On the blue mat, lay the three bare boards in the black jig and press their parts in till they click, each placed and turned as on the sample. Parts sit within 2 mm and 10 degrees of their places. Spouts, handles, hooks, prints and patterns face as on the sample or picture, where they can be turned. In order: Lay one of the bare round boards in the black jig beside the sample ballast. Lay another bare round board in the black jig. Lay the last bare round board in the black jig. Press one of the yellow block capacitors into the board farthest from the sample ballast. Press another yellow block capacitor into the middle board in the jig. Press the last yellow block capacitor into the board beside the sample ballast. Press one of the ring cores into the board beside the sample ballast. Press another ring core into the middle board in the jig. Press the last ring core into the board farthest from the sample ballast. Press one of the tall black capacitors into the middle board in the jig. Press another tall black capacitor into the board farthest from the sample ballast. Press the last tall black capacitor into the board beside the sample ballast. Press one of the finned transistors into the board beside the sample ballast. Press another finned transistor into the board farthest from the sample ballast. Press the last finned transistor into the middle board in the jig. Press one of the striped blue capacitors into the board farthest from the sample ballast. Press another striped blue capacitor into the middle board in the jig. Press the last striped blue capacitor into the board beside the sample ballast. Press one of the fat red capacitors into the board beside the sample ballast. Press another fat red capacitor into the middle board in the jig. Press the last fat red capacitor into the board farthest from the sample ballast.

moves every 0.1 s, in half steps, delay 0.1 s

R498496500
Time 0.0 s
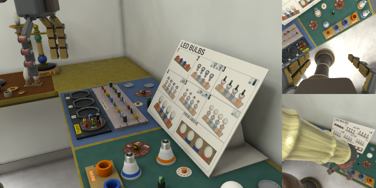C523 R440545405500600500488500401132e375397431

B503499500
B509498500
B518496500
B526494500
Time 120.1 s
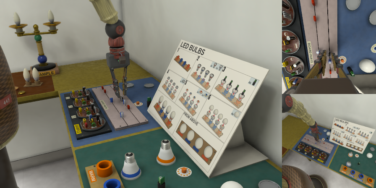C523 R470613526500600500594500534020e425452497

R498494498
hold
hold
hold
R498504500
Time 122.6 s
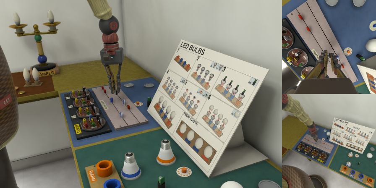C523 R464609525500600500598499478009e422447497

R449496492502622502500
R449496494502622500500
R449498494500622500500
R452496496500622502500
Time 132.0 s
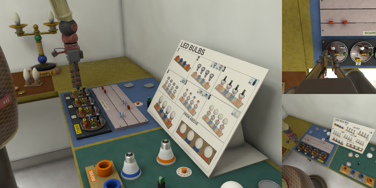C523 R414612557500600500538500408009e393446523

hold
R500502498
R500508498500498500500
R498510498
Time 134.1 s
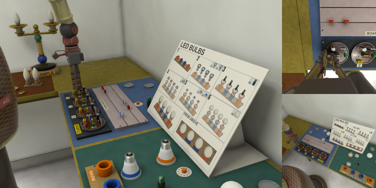C523 R415615557499600500539500408015e394448524

R498474498
R500462498
R502464494500496498505
R519474484500484498500
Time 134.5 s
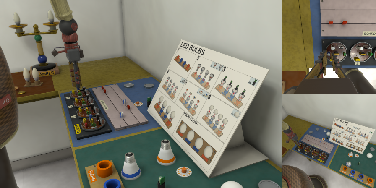C523 R415611557500600500539500408014e393445522

R542488469500468500500
R574496450500446500500
R597498434500428500500
R610498423500418500500
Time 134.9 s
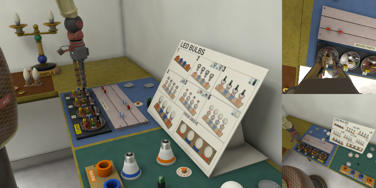C523 R425609550500600500563500422019e398443518

R614496419500414500500
R616496419500412498500
R616496419500412496500
R616496421498412496500
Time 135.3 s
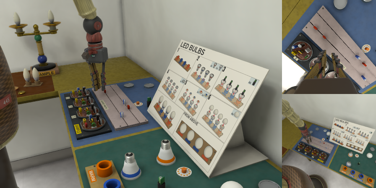C523 R449609534499600501596501471019e413444506

R610496423498414498500
R593496435498426498500
R572496450500444498500
R540504471500466498500
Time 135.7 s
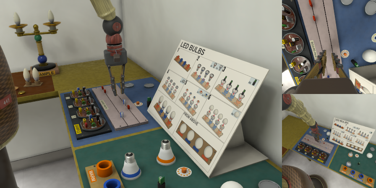C523 R470609520499600500597501525019e424447494

R519514486500484496500
R502520496
R498516500
R498508500
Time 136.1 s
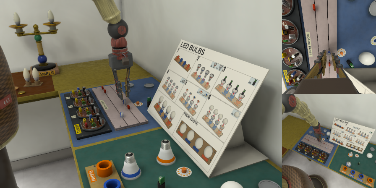C523 R474612517500600500594500535019e428451492

R498502498500500500500
hold
hold
hold
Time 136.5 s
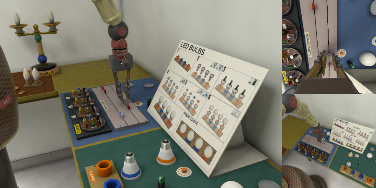C523 R474613517500600500594500535019e428452492

R498504498
R498510498
R498516498
R500514500500500500480
R498510498
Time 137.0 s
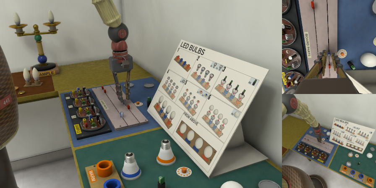C523 R474615517500600500594500535019e429454492

R498502500
R498498498
hold
hold
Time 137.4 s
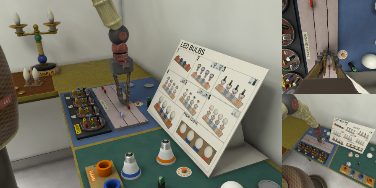C523 R474617517500600500594500535012e429456493

hold
hold
hold
R498486500
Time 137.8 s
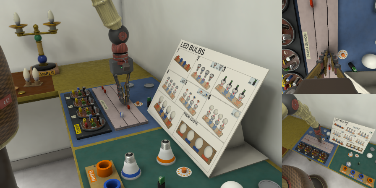C523 R474617517500600500594500535010e429456493

R496474500
R494454500500504500500
R484442501500512500500
R461448509500534500500
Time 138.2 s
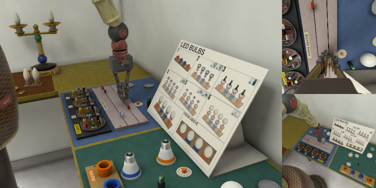C523 R474613518500600500594500535009e428452492

R431470515500560500500
R402490524500586502500
R384496531500602502500
R378496534500610502500
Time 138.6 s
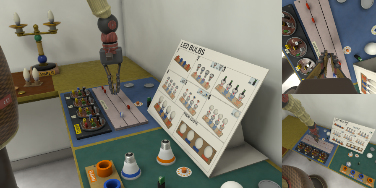C523 R462607521500600500600500498009e421443495

R378498532500610502500
R380498529502608502500
R386498527502604502500
R407498521502586502500
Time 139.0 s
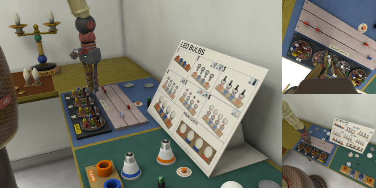C523 R438607528501600500571499430009e409439503

R435500515500562502500
R467512509500534502500
R486524503
R496528498
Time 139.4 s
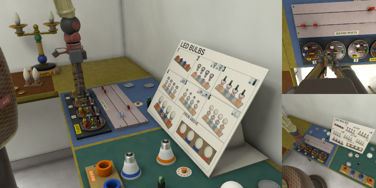C523 R424608531500600499532499405009e402438508

R498520498
R498508498
R498500498
hold
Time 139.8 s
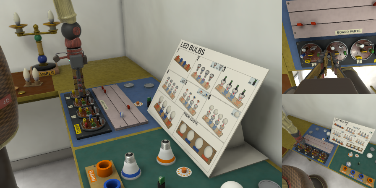C523 R424613531500600500532500405009e404442510

hold
hold
R500502500500502500500
R500508498
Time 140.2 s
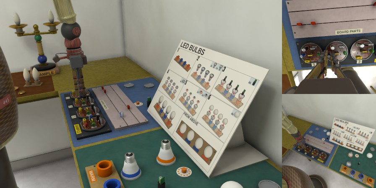C523 R424613531500600500532500405009e404442510

R498510498
R498508498
R498506500
R498508498
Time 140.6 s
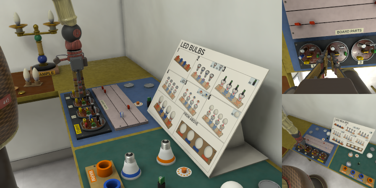C523 R424615531500600500531500405009e404444510

R498508498
R498508498
hold
R496508498
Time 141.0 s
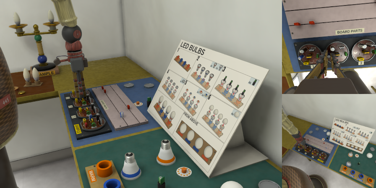C523 R424616531500600500531500405009e405445511

hold
hold
R498502498502500500510
R498498498502502500505
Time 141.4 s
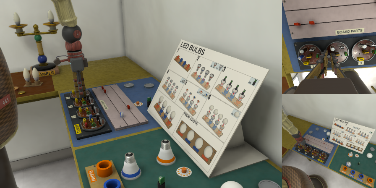C523 R424616531500600500531500405009e405445511

R498496498
R498496498500500498500
hold
hold
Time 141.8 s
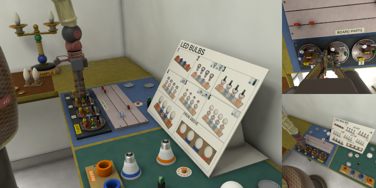C523 R424616531500600500530500405014e405445511

hold
hold
hold
R498484498
R498472498
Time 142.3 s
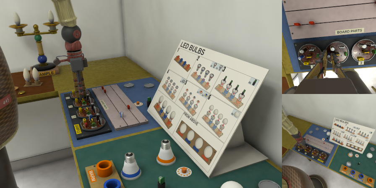C523 R424616531500600500530500405015e404445511

R500464498500498500500
R505468492500494500505
R526478474500476500500
R550490452500454500500
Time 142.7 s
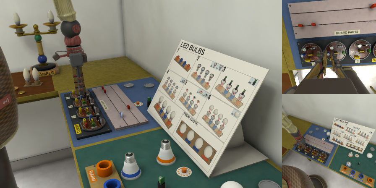C523 R425610530500600500534500406015e403440509

R574498426500428500500
R593498410500412500500
R603496402498402500500
R604496400498400498500
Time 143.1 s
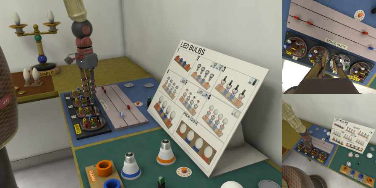C523 R441609516499600501575501434020e413440498

R602496400500400498500
R602496400500400498500
R595496406498408496500
R584496419498420496500
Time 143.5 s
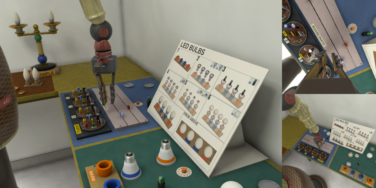C523 R462609496499600501600501497019e425442482

R558500443498444498500
R532504469498468498500
R509512489498486498500
R500516498
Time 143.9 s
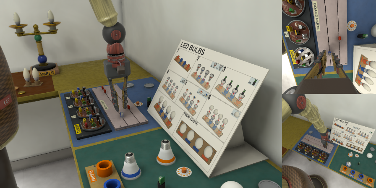C523 R473610486499600500595501531019e431445473

R498514500
hold
hold
hold
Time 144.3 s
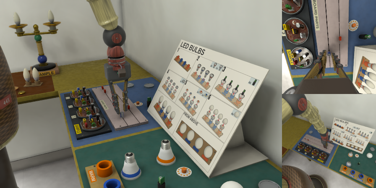C523 R473613486500600500595500532020e432447473

R496496498
hold
hold
R500502498
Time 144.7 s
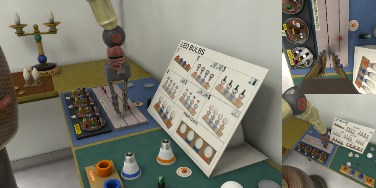C523 R473613486500600500595500532020e432447473

R500510498500498500500
R500514498
R498514500500498500480
R498510500
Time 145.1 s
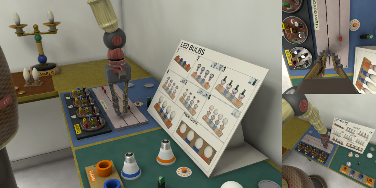C523 R473616486500600500595501533019e433449474

R498506498
hold
R498498498
hold
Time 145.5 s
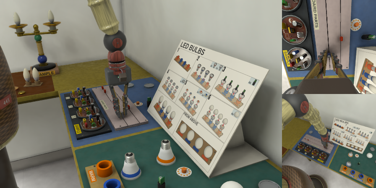C523 R473617486500600500594500533012e434451474

hold
hold
hold
R498488498
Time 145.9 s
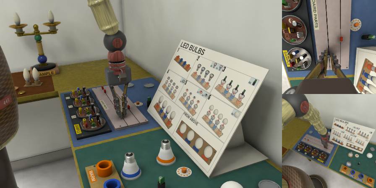C523 R473617486500600500594500533010e434451474

R498474498
R496454500502504498500
R488442503502512500500
R467452513500534500500
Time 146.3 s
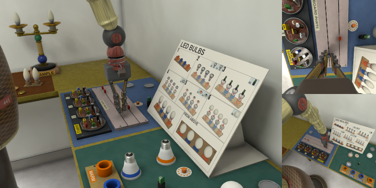C523 R473612486501600500595499531009e432447473

R446470524500558502500
R423488536500584502500
R409494543500600500500
R401498546500608500500
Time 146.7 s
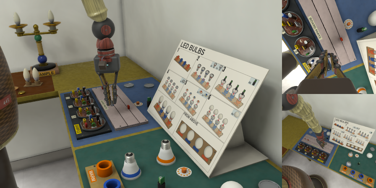C523 R461607492500600500599500487009e426440477

R401498546502610502500
R405498544502608502500
R409498541502602502500
R426498532502582502500
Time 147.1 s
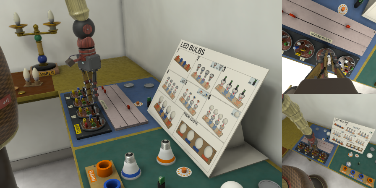C523 R442607502501600499564499423009e418437486

R450500522502558502500
R473512510502532502500
R488526503500514500500
R496528498
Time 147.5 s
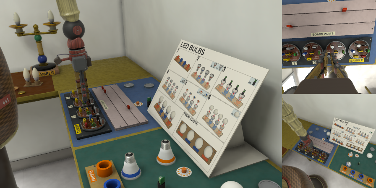C523 R433608506500600500533500405009e413436492

R500520500
R498508500
R498500498
R498496498
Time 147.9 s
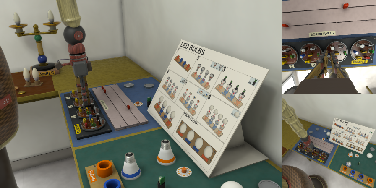C523 R433613506500600500532500405009e415441494

hold
hold
R500502498
R500508498500502500500
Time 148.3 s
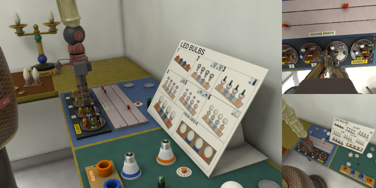C523 R433613506500600500532500405009e415441494

R498510498
R498508498
R498506498
R498508498
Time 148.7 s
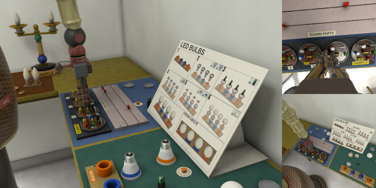C523 R433615506500600500531500405009e416443494

R498508498
R498508498
hold
hold
